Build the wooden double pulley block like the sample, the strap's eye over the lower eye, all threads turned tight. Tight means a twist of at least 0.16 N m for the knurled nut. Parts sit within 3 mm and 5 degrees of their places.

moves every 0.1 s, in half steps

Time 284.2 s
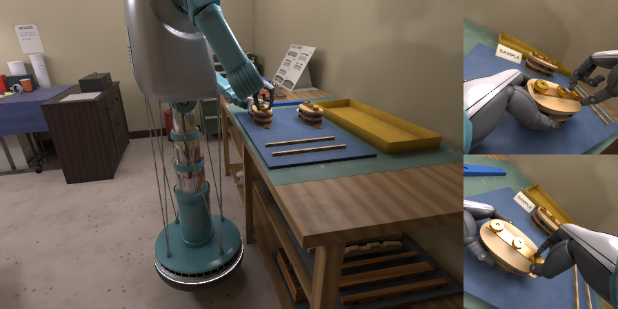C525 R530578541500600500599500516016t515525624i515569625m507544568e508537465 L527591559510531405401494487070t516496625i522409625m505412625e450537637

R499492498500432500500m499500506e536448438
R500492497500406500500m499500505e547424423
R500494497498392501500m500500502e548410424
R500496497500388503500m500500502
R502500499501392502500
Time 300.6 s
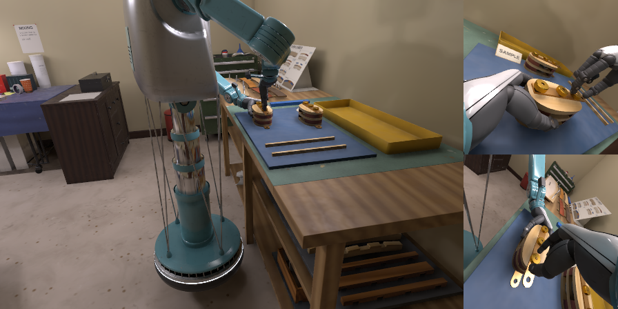C525 R530577540501600499492501600017t515525624i515569625m506544573e525510447 L528591559510531405401494487070t516496625i522410625m505412625e450537637

R506500500501414502500
R505500503500408500500
R503498503501400502500
R500498503500394503500
R501498504500390500500
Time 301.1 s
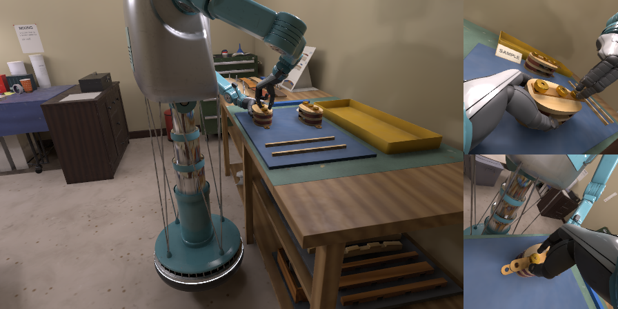C525 R531577540500600500424500565017t515525624i515569625m506544574e536507462 L528591559510531405401494487070t516496625i522410625m505412625e450538637

R501500504500388500500
R500500503500388500500e526496604
R500500503499386498500
R500500503499386498500e516482599
R500502503499388498500
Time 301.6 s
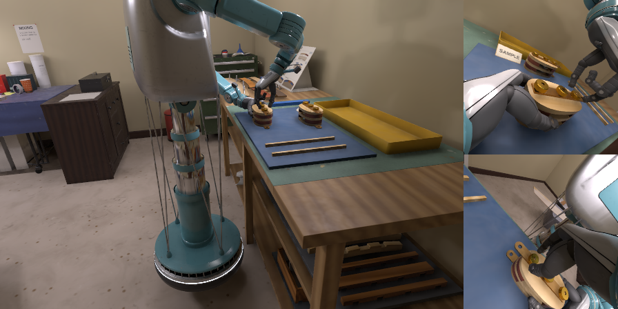C525 R531576541500600501409500458017t515525624i515569625m506544574e542505488 L528591559510531405401494487070t516496625i522410625m505412625e450537636

R501502502499388498500e505482577
R498504501499388498500
R497506500500390500500
R497508500500406500500e501472544
R499508498500426500500e504466536
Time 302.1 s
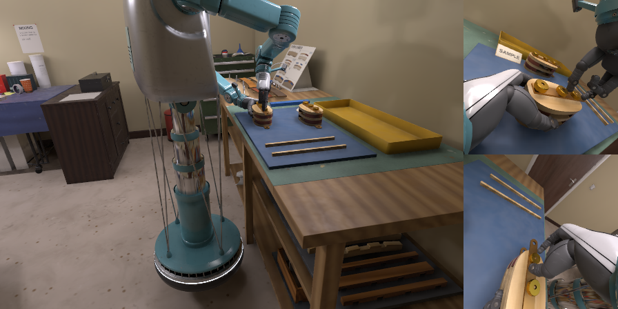C525 R530578541500600500475500403017t515525624i515569625m506544574e542500504 L528591559510531405401494487070t516496625i522410626m505412625e450537637

R500504497500456500500
R499502498
hold
hold
Rt500504500i500496500
Rt499509500i500491500
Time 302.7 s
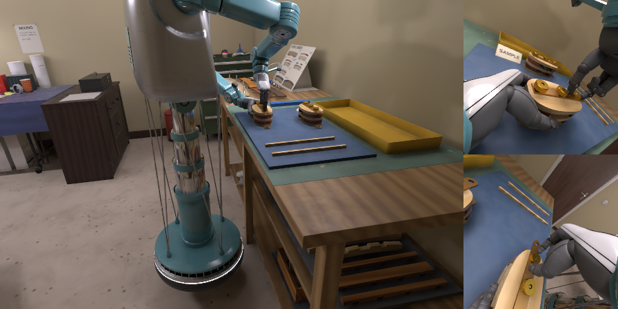C525 R530578541500600500495500400017t515525624i515569625m506544574e543498506 L528591559510531405401494487070t516496625i522410625m505412625e450537637

Rt500503500i500497500
Rt501506498i501494498m500499498
Rt501509497i502491497m500500497
hold
R501500502500508500500t501509498m500500497
R501500502500532500500m500500497
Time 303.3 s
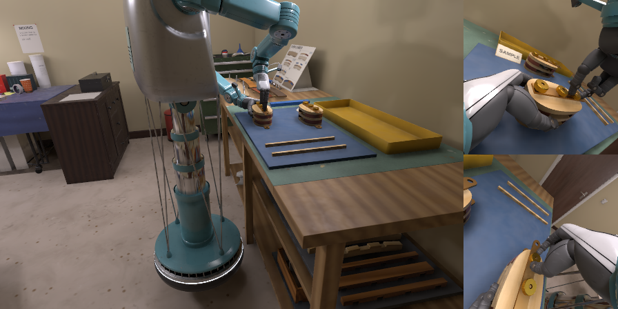C525 R530578541500600500492500400010t515529624i516564625m506544571e543498506 L528591559510531405401494487070t516496625i522410625m505412625e450537637

R503500503500560500500m500500497
R503500503500588500500m500500497
R504500502500604500500e502514456
R504500499500610500500i500490497m500500497
R502502499500612500500
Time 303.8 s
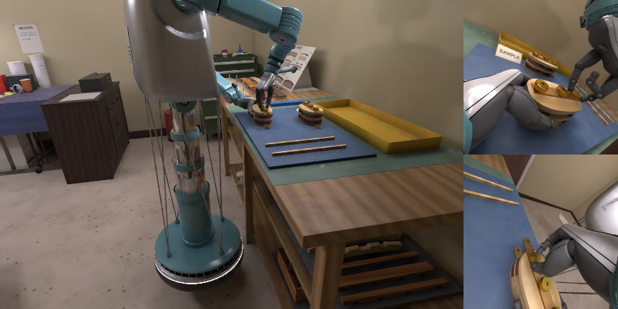C525 R530578541500600500431500428009t514530624i516565625m506544567e543502497 L528591559510531405401494487070t516496625i522409625m505412625e450537637

R502502499500614500500t503508498m500500497e499508416
R503500497500612500500
R503500497500612500500
R500500497500612500500m500501499e481502398
R500502497502614499500
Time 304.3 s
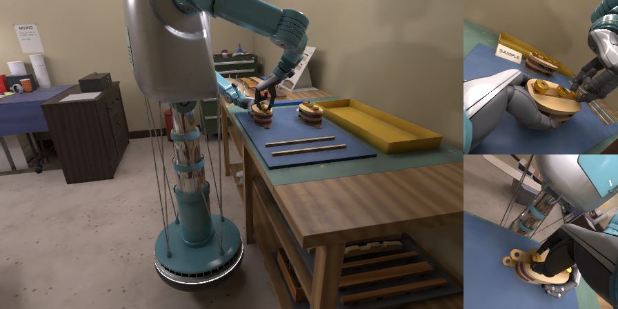C525 R530578541500600499405500532009t514530624i515565625m507544563e541504473 L528591559510531405401494487070t516496625i522410625m505412625e450537637

R500500497502610499500
R499500496503602500500e472486418
R499502496501596502500
R499502498500592500500e462510440
R496502498502588499500e445542445
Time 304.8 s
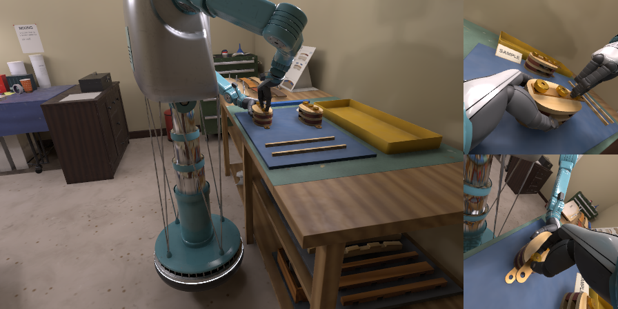C525 R530579541500600499469501595009t514530624i515565625m507545563e533503453 L528591559511531405401494487070t516496625i522410625m505412625e450537636

R496500498502588499500e433560452
R497500497500588500500t503508498i501491498
R499502498500590500500
R500502500500598497500
R500500500500608497500
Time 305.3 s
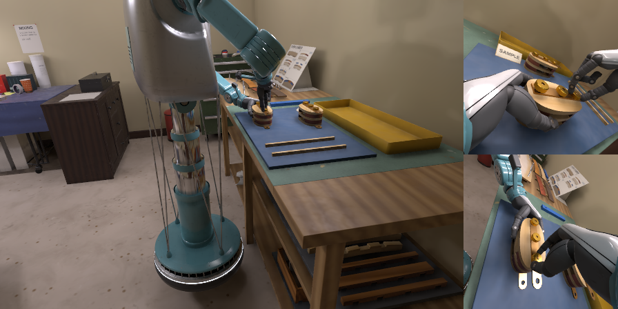C525 R530579541499600500549501587009t514531623i515565625m507545563e517519447 L528591559511531405401494487070t516496625i522409625m505412625e450538637

R500500500500614497500
R500500500499614498500
R500500500499598498500
R502500499499576498500e465550570
R502500499499546498500
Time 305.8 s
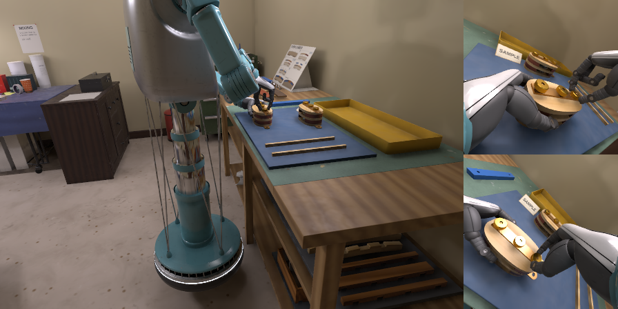C525 R530578541499600501599501515009t515530624i515565625m507545563e503539463 L528591559510531405401494487070t516496625i522409625m505412625e450538637

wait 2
Rt502507498i501493498
Rt501503499i501497499
Rt500499500i500501500
R500500500t500499500
Rt500499500i499502500
Rt500498500i500502500
Ri500502500
Ri500501500
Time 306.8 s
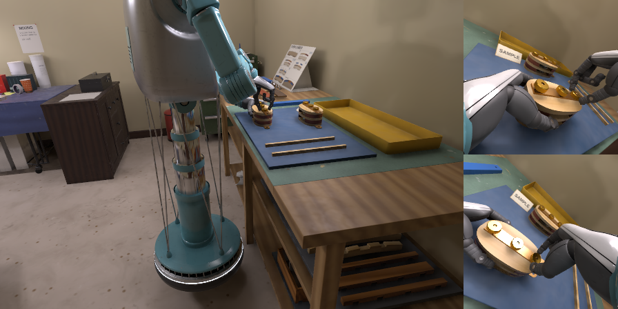C525 R530578541500600500600500508014t515527624i515568625m507545563e502540466 L528591559510531405401494487070t516496625i522409625m505412625e450537637

Rt500498500i500501500m500499505
R498498501500480500500m500498507
R497496500500452500500m500498508
R499494498500420500500i500501500m500500505
R499492496500398500500m500501504e556418418
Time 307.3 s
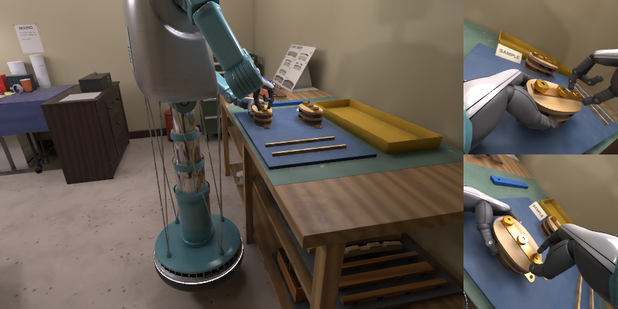C525 R530578541500600500587500549015t515525624i515569625m507543571e507534457 L528591559510531405401494487070t516496625i522409625m505412625e450537637

R500492497500386500500t500499501m500500502e564404424
R500496497501384502500m500500502e564404445
R502498499501392502500
R504498499501402502500
R504498499501408502500
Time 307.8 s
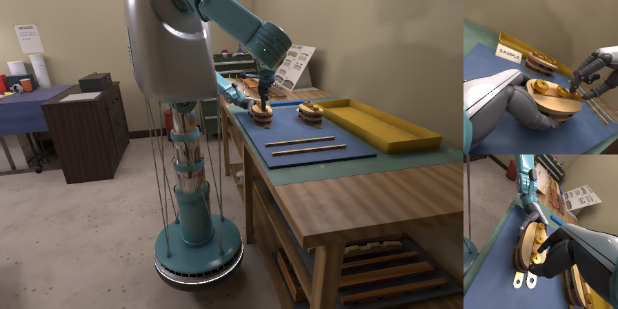C525 R529577540501600499517501599017t515524625i515570625m507543574e523512446 L528591559510531406401494487070t516496625i522409625m505412625e450538637

R506498500501414502500
R504500502501416502500
R504500502501410502500
R503500503498400501500
R501498504498390501500
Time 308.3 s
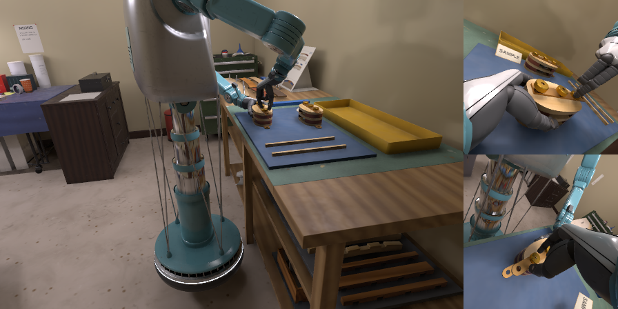C525 R531577540501600499431501572017t515524625i515570625m507543574e534506458 L528591559510531406401494487070t516496625i522409625m505412625e450538637

R500498503501384502500e538502597
R500500503501382502500
R500500503500382500500
R500502503499382498500
R498506501499382498500e513484602
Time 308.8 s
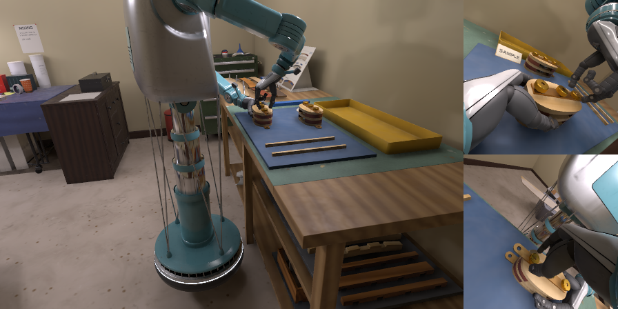C525 R531577541499600501404500474017t515524625i515570625m507543574e541507484 L528591559510531405401494487070t516496625i522409625m505412625e450538637

R498510501499390498500
R497512500499410498500
R496512498499438498500e500494543
R499506498499470498500
hold
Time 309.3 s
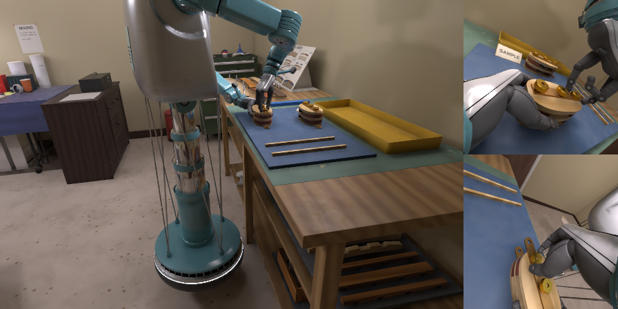C525 R530579541500600500435500424017t515524625i515570625m507543574e542504499 L528591559510531405401494487070t516496625i521409625m505412625e450537636

Lt504478499m497504501
R500502500500500500500
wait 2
Rt500506500i500497501
Ri500496501
Rt500506500i500495500
Rt500507499i500493499
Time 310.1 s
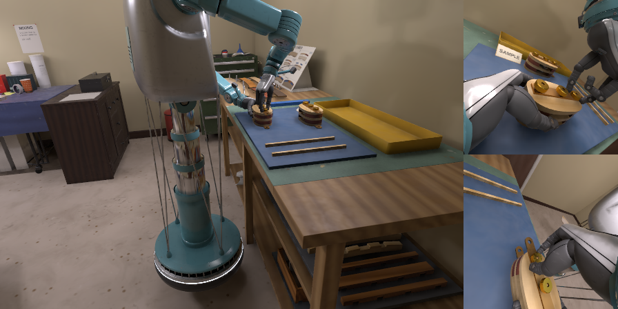C525 R530579541500600500435500424011t515528625i515566626m507543574e542504499 L528591559511531406401494487070t516496625i521409625m505412625e450537637

Rt500507499i500497499
Ri501495499
Rt502521493i504480493m500500498
Rt504534485i506467485m500500497
R499500498500504500500t504540480i507462480m500500497
R500500500500516500500t503539481i506463481m500500497
R498500501501528502500m500500497
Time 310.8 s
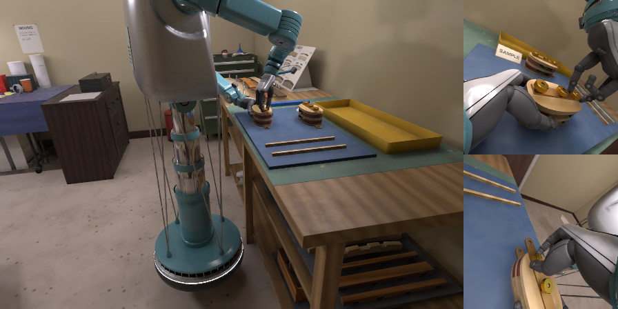C525 R530579541500600500431500428007t516531624i516563625m507543570e542504498 L527591559510531406401494487070t516496625i521410626m505412625e450537637

R498500501501534502500m500500497
R498500501500534500500m500500497
R498500501500534500500
R497500503500534500500t508538481m500500497
R497498503501532502500
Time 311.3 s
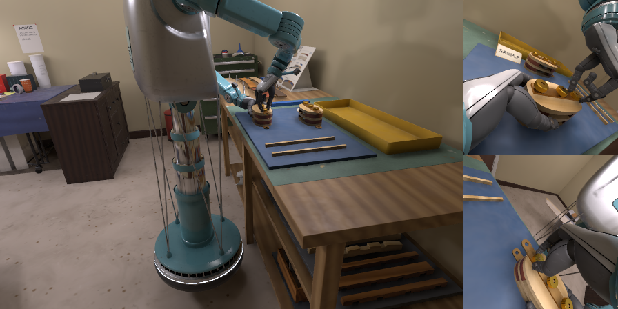C525 R530579540500600499413500451006t511531624i517562625m507543566e542505492 L527591559510531406401494487070t516496625i521410626m505412625e450537637

R498498504501534502500
R498500504500534500500t511538481i506465481m500501498
R500498503502534499500
R500498503503534500500
R500498503503534500500e501496473
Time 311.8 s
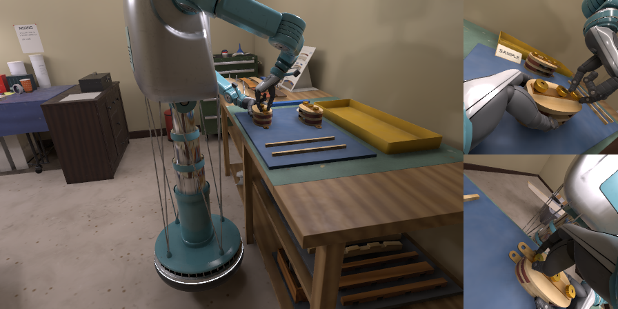C525 R530579540500600500402500479007t512531624i516563625m507544563e541506485 L527591559510531405401494487070t515496625i521410626m505412626e451537637

R500500503500534500500
R501500504500534500500
R501498504500534500500
R500498503502534499500t511538481i506465482m500501499
R501500504502534499500
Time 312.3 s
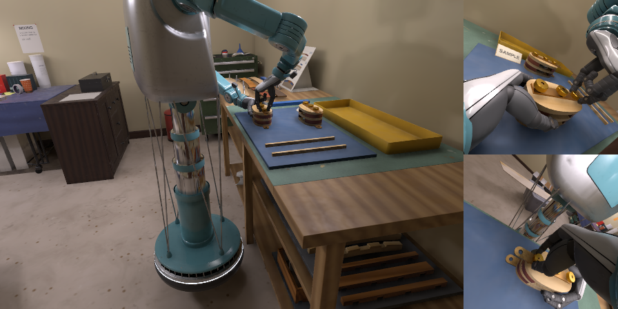C525 R530579540500600499400500506007t512531624i516563625m507544563e540506478 L527591559510531405401494487070t515496625i521409626m505412626e451537637

R503500503500534500500
R503498503500534500500
R503498503502534499500t513538481i506465482
R503500503502534499500
R501500502503534500500
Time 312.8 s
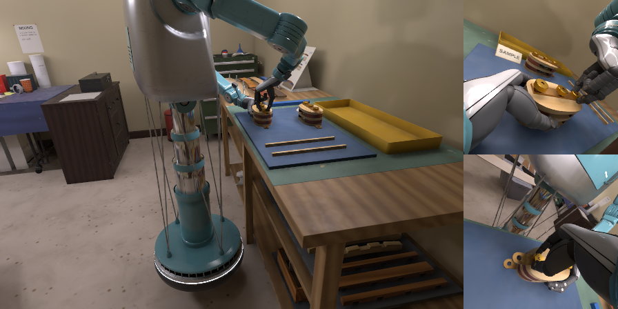C525 R530579540500600500407500538008t513531624i516563625m507545562e539507470 L527591559510531405401494487070t516496625i521409626m505412626e451537637

R501500502500536500500
R500500500500536500500e494492471 Lt505478499i501517500m496505499
R500500500500534500500
R503500500500528500500
R501500502500516500500
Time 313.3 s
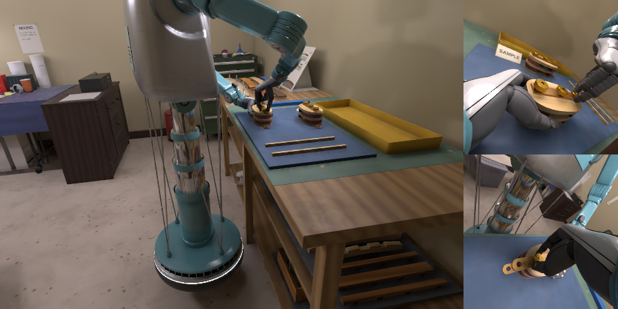C525 R530579540500600500421500561008t511531624i516563625m507545562e537506464 L527591559510531405401494487070t516496625i522409626m504412625e451537637

Rt515539480
hold
hold
Rt510525491i503478492
Rt502504499i501496499
Rt500499500i500501500
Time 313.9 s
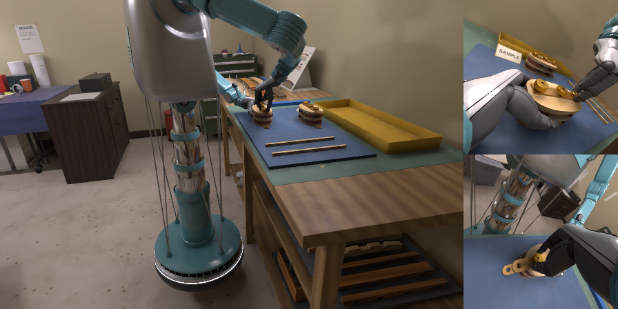C525 R530579541500600500424500565010t510529624i516563625m507545562e537506463 L527591559510531405401494488070t516496625i522409626m504412625e451537637

Rt500499500i500501500
Rt501499500i500502500
Rt501498500i500502500
Rt502493500i500506500m500499503
Rt504494500i500506500m500499506
Rt504496500i499503500
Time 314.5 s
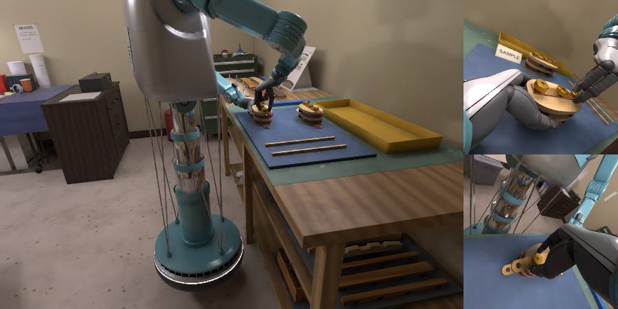C525 R530579541500600500424500565019t512523624i516570625m507544565e537506463 L527591559510531405401494487070t516496625i522410626m504412625e450537637

Rt503500500i500499500m499500506
Rm499500506
Rt501502500i500499500m500500502
Rt501502500m500500502
Rt501502500m500500502
Rt501502500
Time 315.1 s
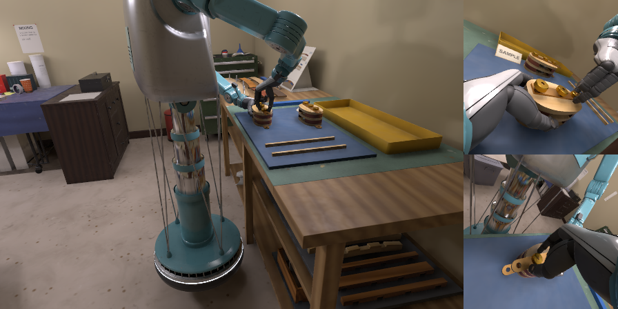C525 R530579541500600500424500565018t515524624i515570626m506544572e536506463 L527591559510531405401494487070t516496625i522410626m504412625e450537637

R502500499500492500500
R503498500500472500500m500500501
R504498502500448500500
R503498503500424500500
R503496503500410500500t500499500
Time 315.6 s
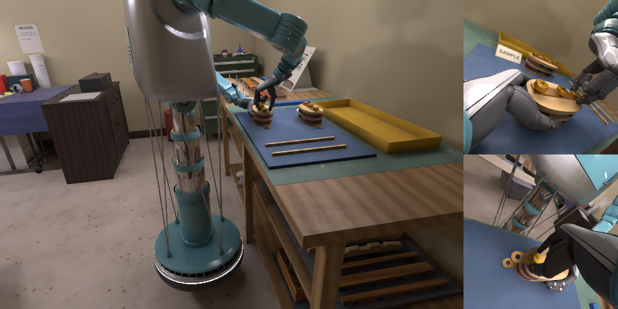C525 R530579541500600500406500534016t515525624i515570626m506544574e539507472 L528591559510531405401494487070t516496625i522410626m504413625e450537637

R501498502500404500500e520490585
R501500502500402500500
R498502501500402500500
R498502501499410498500
R499504498499426498500 Lt503478499m498504500
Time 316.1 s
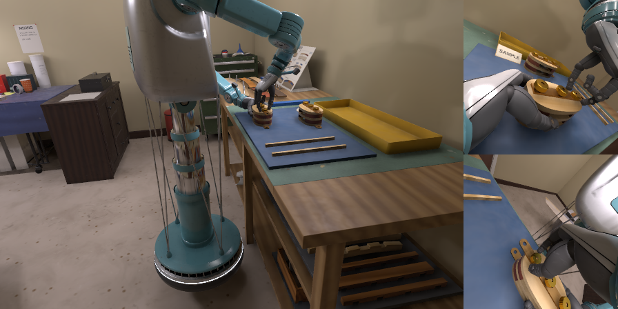C525 R530579541500600500417500444017t515524624i515570626m506544574e542505492 L527591559510531405401494487070t516496625i522410626m504412625e450537637

R499504498500450500500
R500502500500476500500
hold
R500500500
R500500500500500500500
Rt500504500i500495500
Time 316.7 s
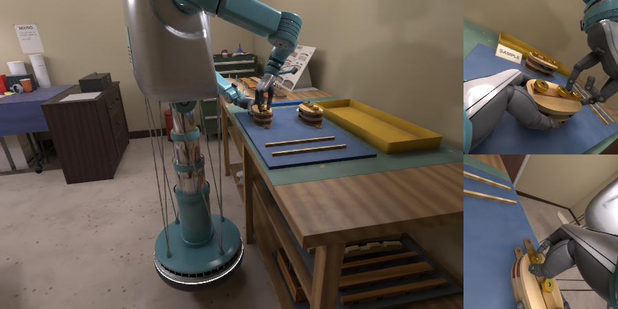C525 R530579541500600500428500431017t515524624i515570626m506544574e542505497 L527591559510531405401494487070t516496625i522410626m505412625e450537637

R500500500t500505500
Rt500505500i500494500
Rt500504500i500494500
Rt500504499i500495499
Rt501519494i503481493m500500498
Rt503532486i506469485m500500497
Rt504538482i507464481m500500497 Lt505478499i499517500
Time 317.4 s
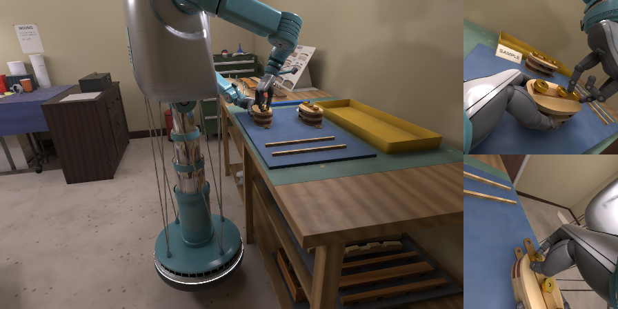C525 R530579541500600500428500431008t516530624i515562625m506544572e542505497 L527591559510531406401494487070t515496625i522410626m505412625e450537637

R498500501500504500500m500500497
R498498501500514500500t504537482i507464481m500500497
R498498501500522500500m500500497e502496490
R498500501500524500500m500500497 Li500518500
R498498501500526500500
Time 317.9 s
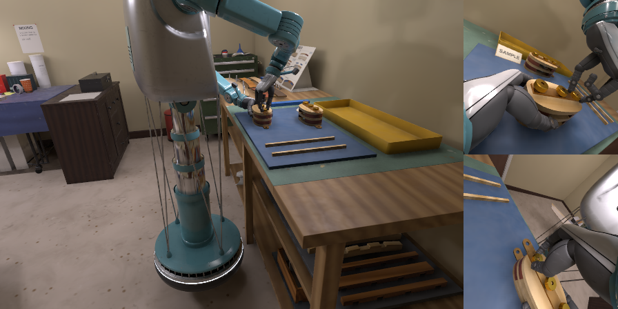C525 R530579540500600499418500443007t513531624i516562625m506544567e542505495 L527591559510531405401494487070t516496625i522410626m505412625e451537637

R498498501501526502500t507537482m500500497
R500500503501526502500
R500498503500526500500t510537482m500500497 Lt506477498i500518499
R500498503502526499500
R500498503502526499500
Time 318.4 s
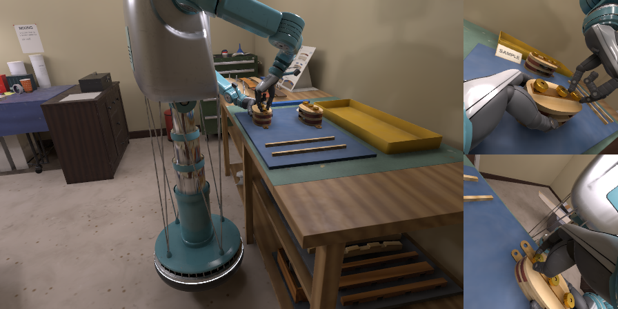C525 R530579540500600499408500461006t509531623i517562625m506544564e542506490 L527591559510531405401494488070t516496624i522410626m505413625e451537637

R500498503503526500500t514536482m500501499 Lt505479500i500515500m497504500
R498500501500526500500t514536483i506466482m500501499 Lt505483500i500513500m497503500
R500500500500526500500 Lt505485500i500512500m497502500
R501498502500526500500t515537482i506465481 Lt505485500
R501498502502528499500i506465482
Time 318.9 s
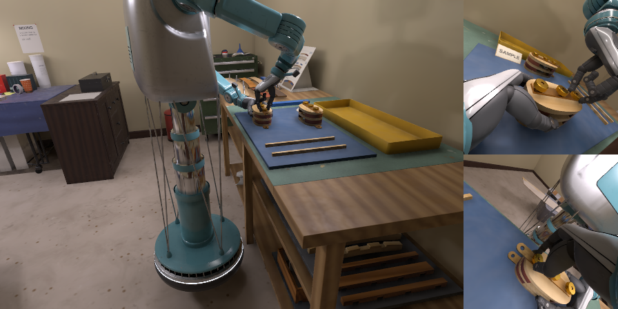C525 R530579540500600500402500483007t508531623i516562625m506545563e541507485 L527591559510531405401494487071t516497624i522410625m505412625e451537637

R498500501500528500500t516537482e500496476
R498500501500526500500
R501498502500526500500t517538482 Lm497502500
R501500502502526499500
R500500500502526499500
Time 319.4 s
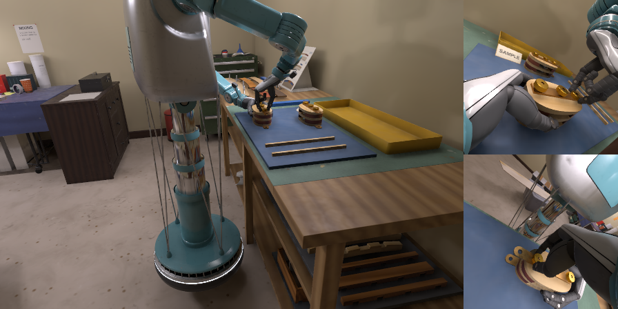C525 R530579540500600500400500509007t509531624i517562625m506545563e541506479 L527591559510531405401494487071t516497624i522410625m505412625e451537637

R500498500500526500500t518538481
R501500502501526502500
R500500500501526502500
R500500500500526500500
R500500500500526500500
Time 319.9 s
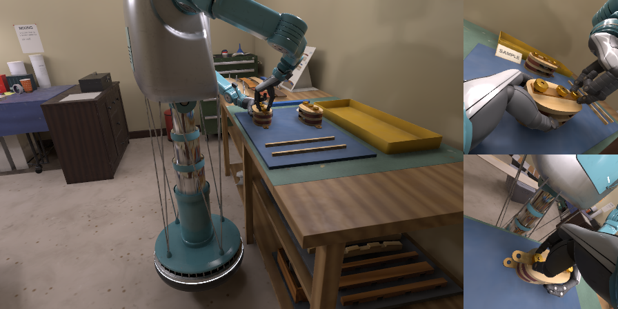C525 R529579541499600500405500531007t510531624i517562625m506545563e539507473 L527591559510531405401494487071t516497624i522410625m505412625e451537637

R500500500502528499500t519538480i506466482
R502500499502528499500
R503498503502528499500
R503500503500528500500t514538481i507468484
R503500503500528500500e497492481 Lt501486500
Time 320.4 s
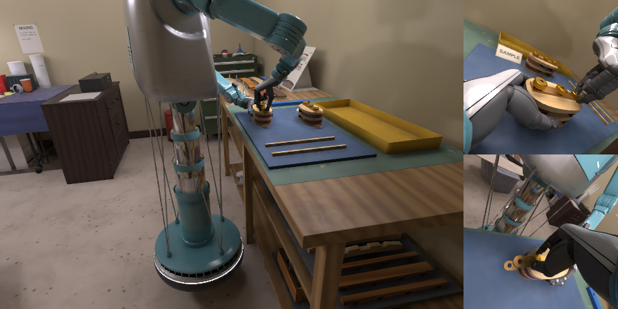C525 R529579540500600500414500552007t513530624i516561625m506545563e537507467 L528591559510531405401494488071t518496624i522409625m504412625e451537637

R504502502500524500500
hold
R505502503t519539480 Lt500487500i501512500m498502500
hold
hold
Rt513525491i503480492
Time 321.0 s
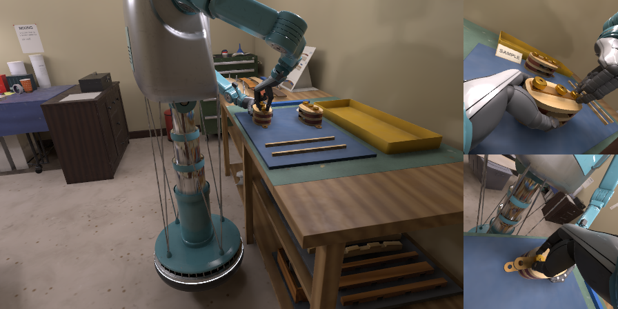C525 R529579540500600500418500557007t511530624i516560625m506545563e537506465 L528591559510531405401493487071t518496624i522408625m504412625e451537637

Rt502504499i500496499 Lt499488500i500511501m498502500
Rt500499500i500501500
Rt500499500i500502500 Li500513500
Rt501499500i500502500 Lt499487500i500514500
R504500502500502500500t500498500i500502500 Lt500485500m498503500
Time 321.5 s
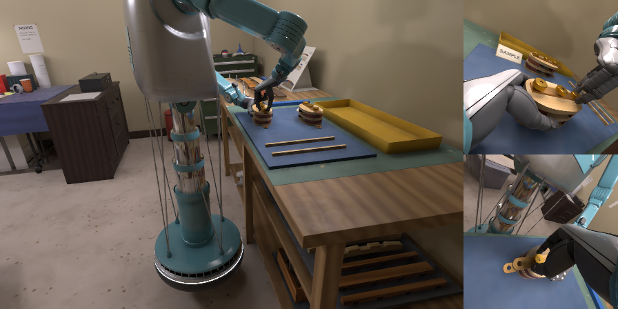C525 R529579541500600500419500559012t511528624i516565625m506545563e537506464 L528591559511531406401493487071t516497624i522409625m504412625e450537637

Rt501493500i500505500m500499503
Rt503495500i500506500m500499506 Lt501485500m498502500
Rt503497500i499506500
R500502500t502501500i499503500m500500506
Rt502501500i500499500m500500506
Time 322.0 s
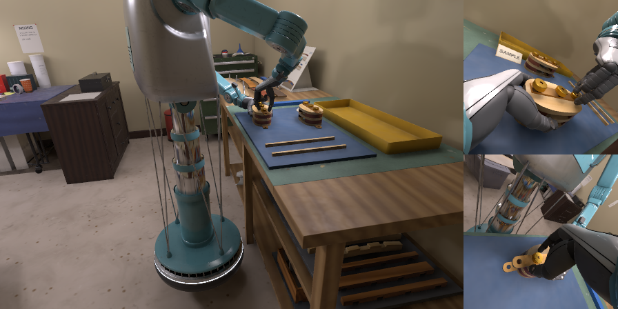C525 R530579541500600500419500559019t514523624i515572625m506544569e537506464 L528591559511531406401494487071t515497624i522410625m504412625e450537637

Ri500497500
hold
Lt503485500
Rm500500501
R501500502500492500500
R500498503500470500500
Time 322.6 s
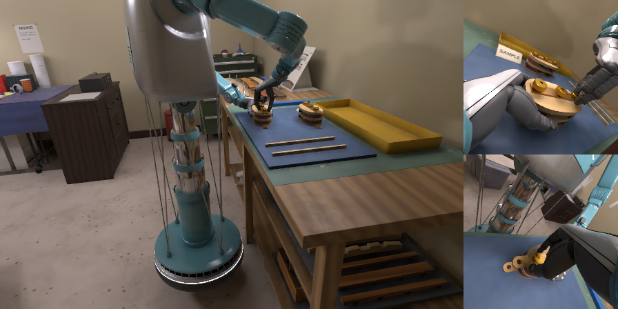C525 R529579541500600500418500557017t515524624i515570625m507544574e537506465 L528591559511531406401494487071t515497624i522410625m504412625e450538637

R501496504500444500500
R501496504500418500500
R503498503499402498500
R501500502499396498500e517492594
R498504501500402500500 Lt504485500
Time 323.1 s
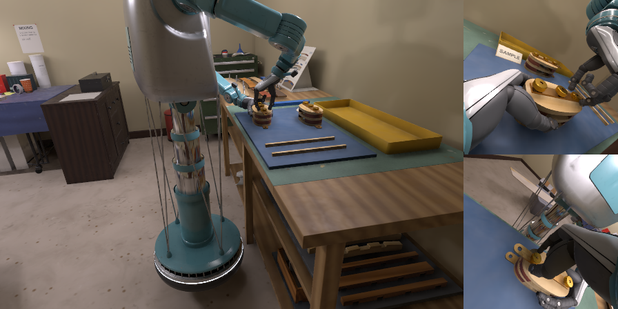C525 R530579541500600500401500486017t515524624i515569625m507544574e541506484 L528591559511531406401494487071t515497624i522410625m504412625e450538637

R497504500500420500500
R499502498499444498500
R499502498499472498500
hold
R500500500
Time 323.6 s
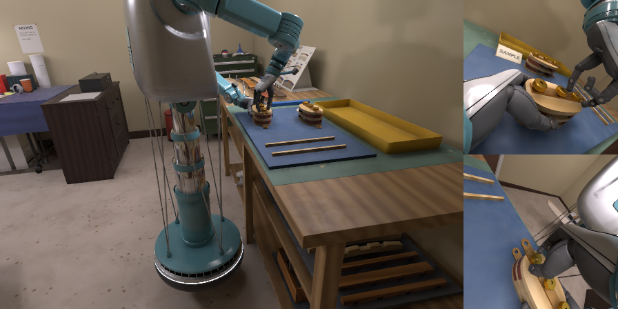C525 R529579541500600500416500446017t515524624i515569625m507544574e542506494 L528591559511531406401494487071t515497624i522410625m504412625e450538637

hold
Rt500504500i500496500
Ri500495500
Rt500504500i500495500
Rt500504500i500495500
Rt500499500i501495500
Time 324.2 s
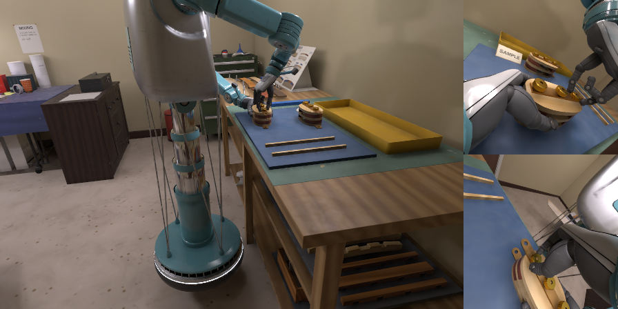C525 R529579541500600500416500446011t515527624i515564626m507544574e542506494 L528591559511531406401494487071t515497624i522410625m504412625e450538637

Rt500502499i500497499
Rt502518495i503483494m500500498
Rt503532487i505471486m500500497
R501500502500504500500t504538483i507465482m500500497
R501500502500514500500m500500497
R502500499500522500500i506465481m500500497
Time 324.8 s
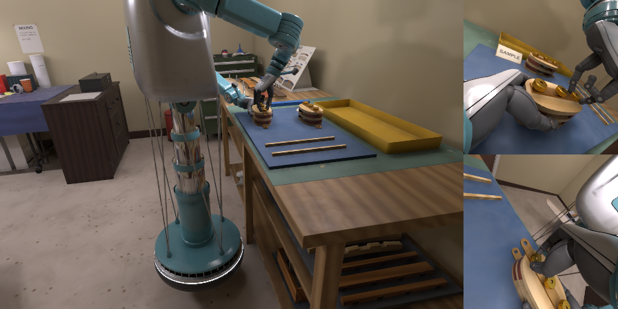C525 R529579541500600500413500450008t515530624i516562625m507544571e542506493 L528591559511531406401494487071t516497624i522410625m504412625e450538637

R500500500500524500500m500500497
R500500500500526500500t506536483m500500497e501496483 Lt505485500
R500500500501526502500
R500500500501526502500t508536483m500500497
R500500500500526500500
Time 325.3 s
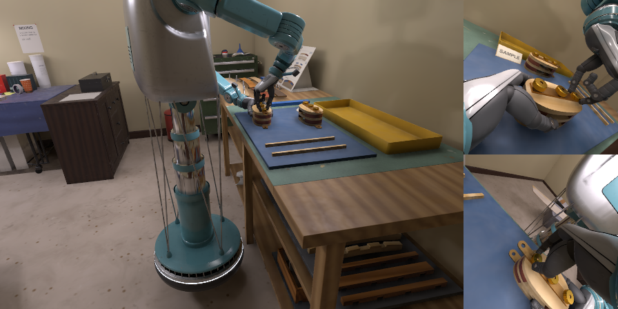C525 R529579541500600500404500471007t511530623i517562625m507544567e541506488 L528591559511531406401494487071t516497624i522410625m504412625e450537637

R500500500500526500500t511536483m500500497
R500500500500526500500
R500500500500526500500
R500500500500526500500t514536483m500501499
R501500502502526499500
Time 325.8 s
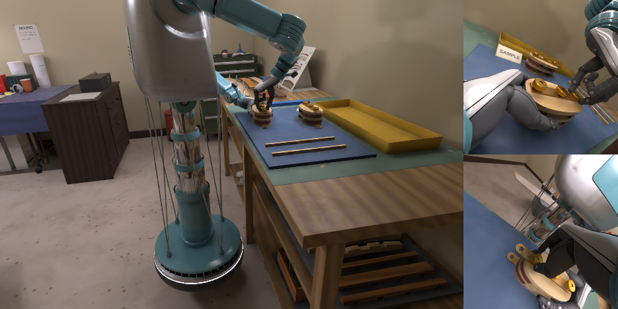C525 R529579541500600500400500494007t507531623i517561625m507544564e541507482 L528591559510531406401494487071t516497624i522410625m504412625e450537637

R501498502502526499500t517536483i505466482m500501499
R501498502500526500500
R501500502500526500500t520537482i505467482
R501500502500528500500
R501500504502528499500e499494477
